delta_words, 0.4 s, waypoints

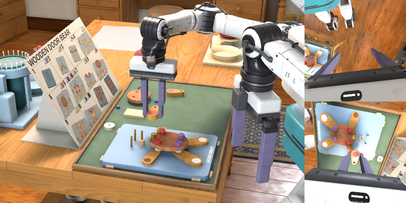R 9 701 1309, 0 100 0, -97 0 23, 35. L 208 581 886, 0 100 0, 21 0 -98, 128. Camera 1601, 0 45 89, 100 -1 0

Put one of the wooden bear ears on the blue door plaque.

R left 52 near 50 cw 31 tipleft 1 close 10 L right 0 tipaway 0
